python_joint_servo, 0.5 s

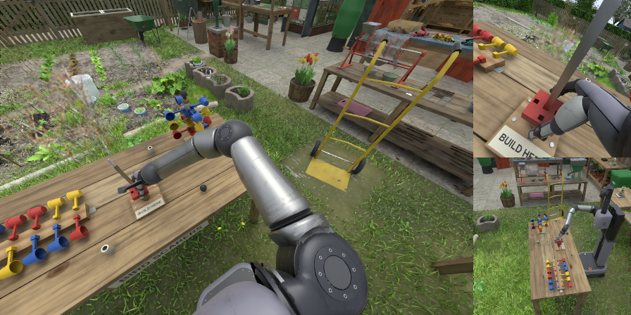R joints 101 10 52 81 -121 -24 108, 584 116 86, -2 45 -89, 100 6 0, 74, tips 12 -4 104, 20 82 105, 5 82 106, -8 34 53. Torso joints 757. Base. Head -33 50. Camera 116 -43 645, 54 -35 -77, -54 -84 0
arm.servo_j([1.771, 0.180, 0.906, 1.418, -2.120, -0.426, 1.888])
arm.gripper.move(0.074)
arm.move_thumb(0.012, -0.004, 0.104)
arm.move_index(0.020, 0.082, 0.105)
arm.move_middle(0.005, 0.082, 0.106)
arm.move_ring(-0.008, 0.034, 0.053)
torso.move(0.757)
base.move(0.000, 0.000, 0.000)
head.move(-0.576, 0.871)

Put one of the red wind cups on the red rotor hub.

arm.servo_j([1.833, 0.218, 0.895, 1.469, -2.059, -0.422, 1.848])
arm.move_thumb(0.012, -0.005, 0.104)
arm.move_index(0.020, 0.083, 0.105)
arm.move_ring(-0.008, 0.034, 0.055)
head.move(-0.573, 0.871)
